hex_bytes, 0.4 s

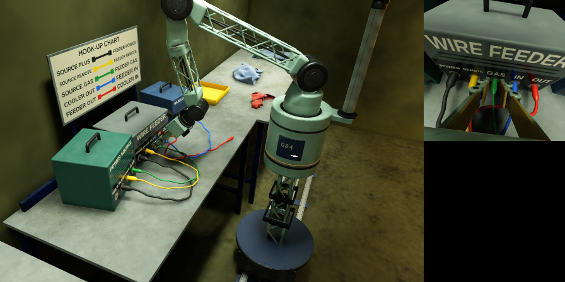R -248 925 1443, -62 74 25, 38 0 93, 31. Base. Camera 1006, 2 53 85, 100 -4 0

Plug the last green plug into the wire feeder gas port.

82080075B7DD801826C92800800800
